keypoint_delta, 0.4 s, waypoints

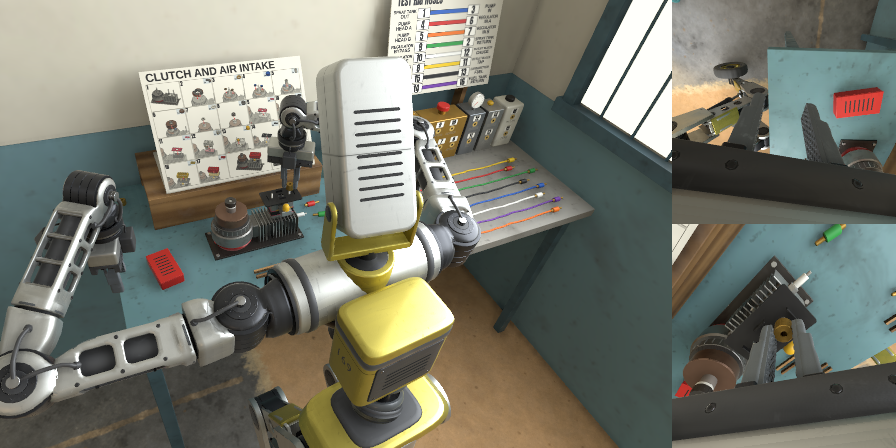R -40 771 961, 0 100 0, 100 0 -7, 18. L -337 719 574, 0 100 0, -25 0 97, 38. Base. Camera 1696, 7 68 73, 99 -10 0

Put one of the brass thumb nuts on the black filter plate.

R500509500516500499482500501 B500500500
